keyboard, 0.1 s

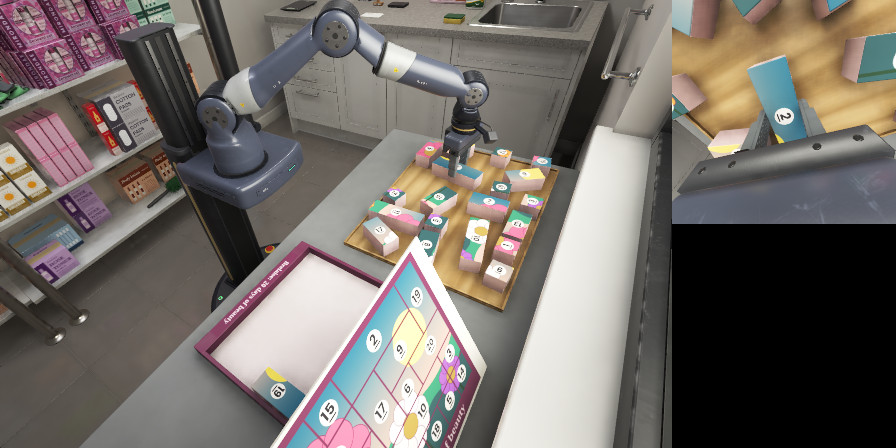R 278 608 819, -1 100 0, -70 0 -71, 43. Base. Camera 653, -7 69 72, 99 10 0

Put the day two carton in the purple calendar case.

> a1 r10 x10
